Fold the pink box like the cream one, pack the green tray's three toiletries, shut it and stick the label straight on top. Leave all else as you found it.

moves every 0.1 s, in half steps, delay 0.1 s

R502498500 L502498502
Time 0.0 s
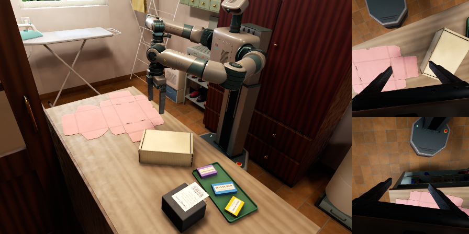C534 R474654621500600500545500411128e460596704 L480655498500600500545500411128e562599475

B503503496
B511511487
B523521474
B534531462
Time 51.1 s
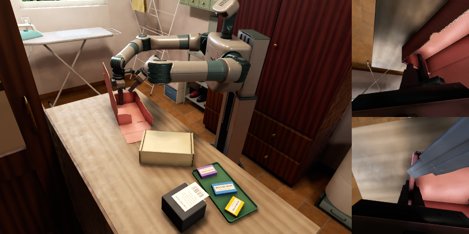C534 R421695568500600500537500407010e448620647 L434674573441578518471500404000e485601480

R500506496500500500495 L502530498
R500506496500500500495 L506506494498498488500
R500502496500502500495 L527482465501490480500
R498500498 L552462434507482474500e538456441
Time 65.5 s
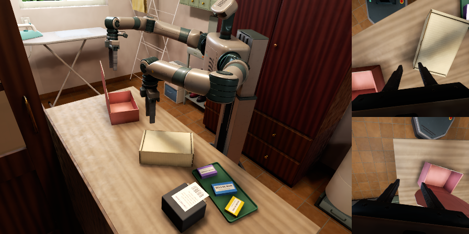C534 R405649599500598480545482412075e456596680 L477663480499600500537501407055e546591428

L639500390498500498500
L639500390498500498504
L639500390
L639500390500500498504
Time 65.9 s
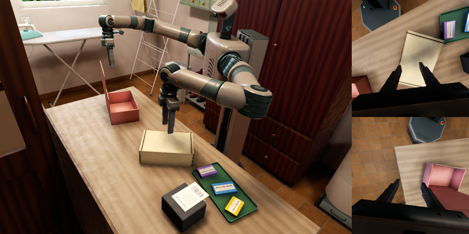C534 R403648603507598484536483408075e455595676 L499663462499600500537500407062e574600421

L639500390
L639500390
L639504390e641588534
L633514394e631576540
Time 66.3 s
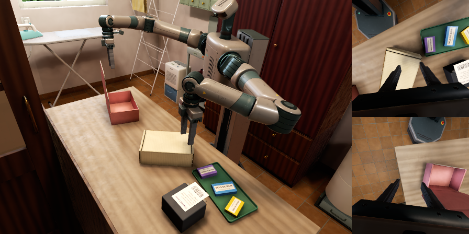C534 R403648602507599484535483408075e454595676 L520663445499600501537501407066e601613422

L611554411
R502500502 L586594435
L553606460
L527596481
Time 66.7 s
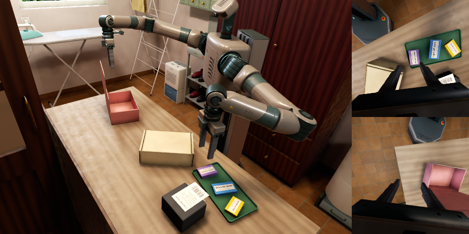C534 R403648602507599485535483408075e454595676 L539670430499600501537501407066e621625428

L510562494
hold
hold
L502500502
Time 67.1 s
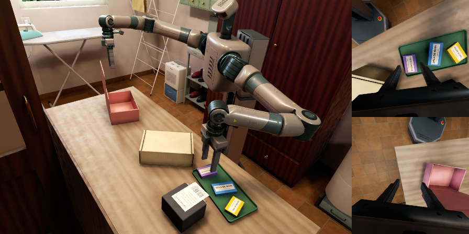C534 R403648602507599485535483408075e454595676 L542682428500600500537500407066e626626431

hold
hold
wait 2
R504496506
hold
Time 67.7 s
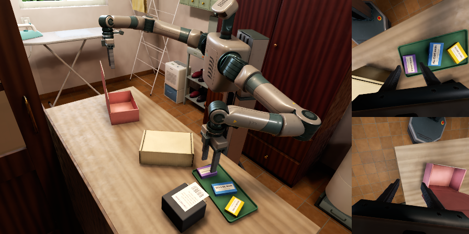C534 R403648602507599485535483408075e454595676 L542683428500600500537500407066e626626431

hold
hold
hold
L500520500500500500497e498508500
L500542498
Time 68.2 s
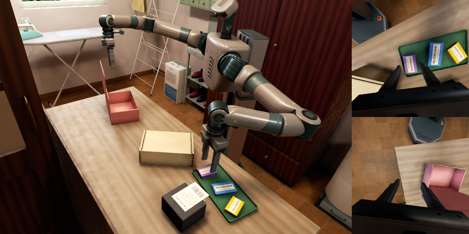C534 R403648603507599485535483408075e455595677 L542683428500600500537500407066e626626431

L502554498500500500497
L502548498
L502530498
L504514498
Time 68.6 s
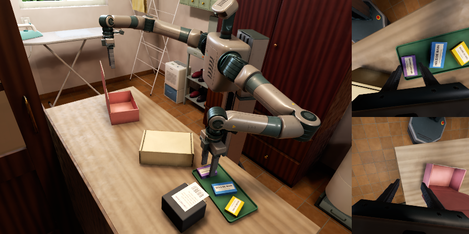C534 R403648603507599485535483408075e455594677 L542690427501600500537500407060e627627431

L506502490
L509498482
L510498484
L506500490
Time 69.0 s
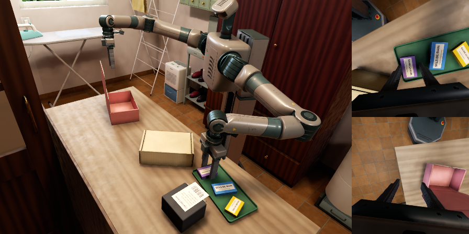C534 R403648603507599485535483408075e455594677 L542692425500600500537500407060e627627431

L502508498
L502514500
L502514502
hold
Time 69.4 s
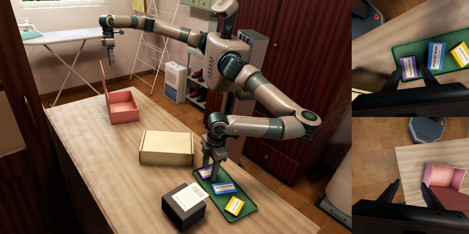C534 R403648603507599485535483408075e455594677 L543693424500600500537500407060e628627432

hold
L502498502498502500497
L500498502498502500496
L500500502
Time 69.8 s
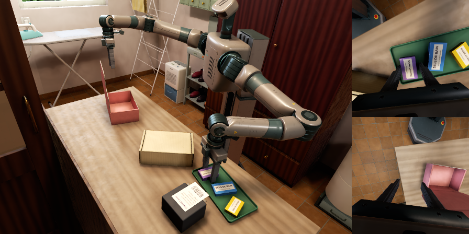C534 R403648603507599485535483408075e455594677 L543694424500600500537500407057e628627432

L500500502500500500497
hold
L502498502500500500497
hold
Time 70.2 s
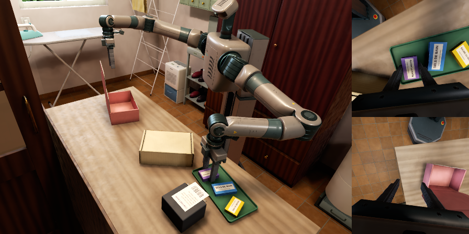C534 R403648603507599485535483408075e455594677 L543695424500600500536500407053e628627431

L502496502500500500497
Le494506498
hold
hold
hold
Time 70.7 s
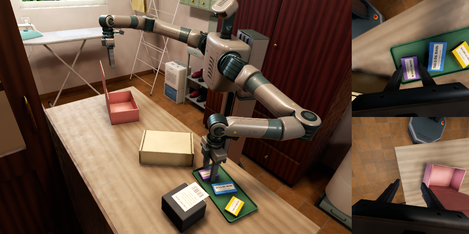C534 R403648603507599485535483408075e455595677 L543695424501600500536500407050e628627432

hold
hold
L500470502
L500438502
L500390502
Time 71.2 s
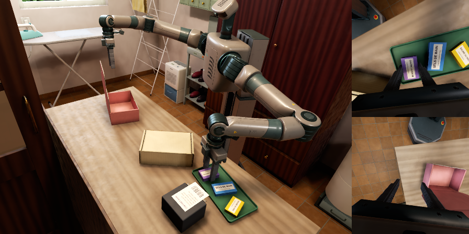C534 R403648603507599485535483408075e455595677 L543693424501600500537500407050e628628432

L498358508
L479350529
L454366553
L423408586
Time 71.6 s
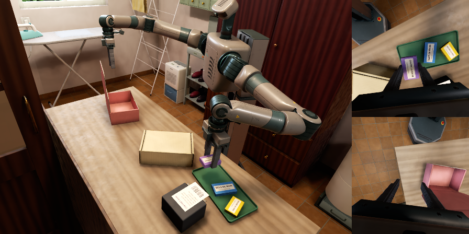C534 R403648603507599485535483408075e455595677 L541672426500600500537500407050e625625430

R500500502 L399448611
L388480626
L382494634
L382498636
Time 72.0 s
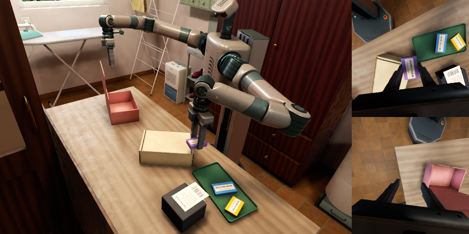C534 R403648603507599485535483408075e455595676 L526664442501600499536499407050e609616423

L380500636
L380500636e318434498
L378500636
L378498636
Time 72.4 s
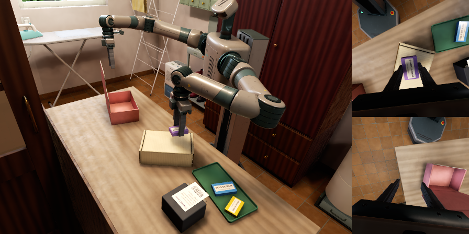C534 R403648603507599485535483408075e455595676 L506664462501600499536499407050e582606420

L378498636
L378498636e314450554
L378500636
L376498636
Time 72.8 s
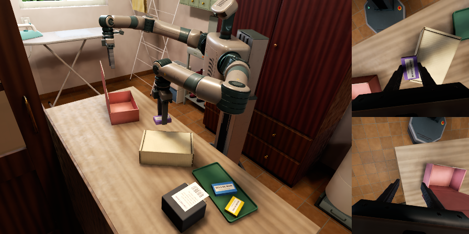C534 R403648603507599485535483408075e455595677 L487664483501600499536499407050e552597425

L376498634
L376498636
L378500634e349482609
L378500634
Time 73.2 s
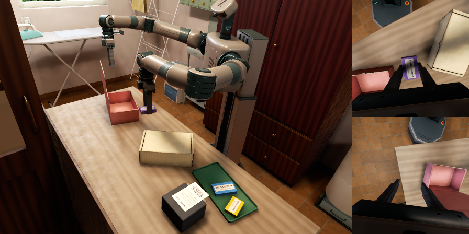C534 R403648603507599485535483408075e455595677 L467664504502600500536499407050e525592438

L378500634
L376498634500500504500
L376498632
L376500632e394506645
